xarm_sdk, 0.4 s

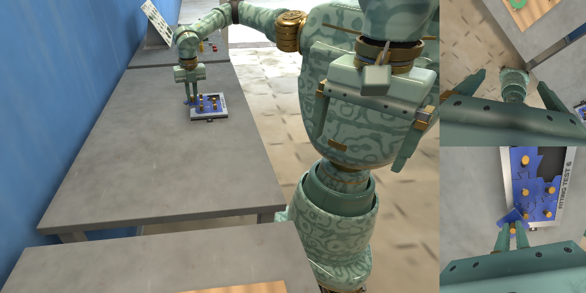R 303 -514 80, 1 0 -100, -85 53 -1, 13. L 502 131 277, 0 0 -100, 0 -100 0, 110. Base. Camera 864 218 516, -55 -59 -59, -71 71 -4
right.set_servo_cartesian([303.1, -514.5, 79.8, -179.6, 0.5, -121.7])
right.set_gripper_position(101)
left.set_servo_cartesian([501.6, 130.8, 276.9, 180.0, 0.1, 0.1])
left.set_gripper_position(850)
base.move(0.0, 0.0, 0.0)

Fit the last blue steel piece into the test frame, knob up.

right.set_servo_cartesian([194.5, -540.7, 77.7, -179.8, 0.4, -148.0])
right.set_gripper_position(1)
left.set_servo_cartesian([501.3, 130.9, 276.8, 180.0, 0.0, 0.0])
